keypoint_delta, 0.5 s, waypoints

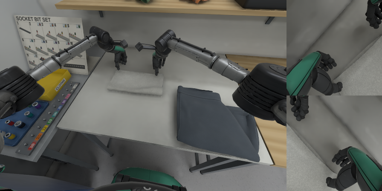R 62 427 509, 1 99 -13, -3 13 99, 47, tips 15 18 124, 21 79 126, 4 80 125, -13 79 122, -28 81 109. L -139 424 556, -5 99 -11, -37 -12 -92, 47, tips 15 -17 124, 21 -79 125, 4 -80 125, -13 -79 122, -28 -81 109. Base. Head 10 45. Camera 1287, -2 79 61, 100 2 0

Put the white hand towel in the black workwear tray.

R489512505505498500498499491t500499500i500497500m500496500r500498500l500498500 L515513498493498500495500489t500500500i499503500m500504500r500502500l500502500 B500500500
